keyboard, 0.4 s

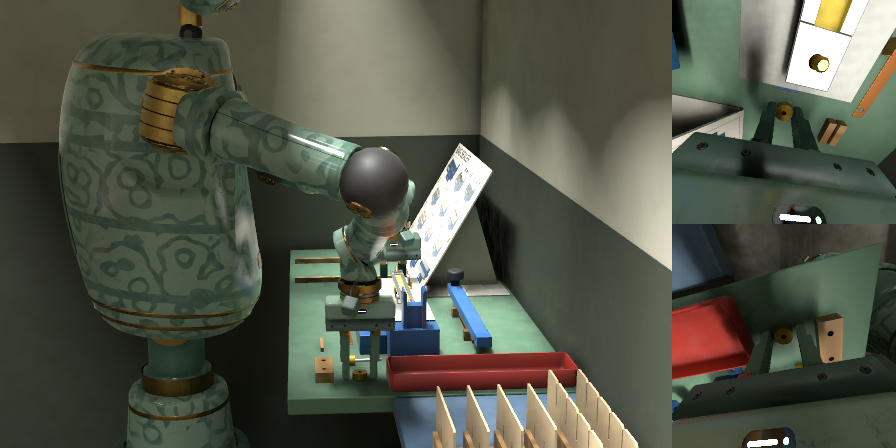R 31 588 1586, -1 100 0, -100 -1 -3, 34. L 110 586 2036, 0 100 1, -100 0 -4, 22. Base. Camera 1425, 0 21 98, 100 1 0

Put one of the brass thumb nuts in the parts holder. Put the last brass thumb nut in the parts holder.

L> f1 z12
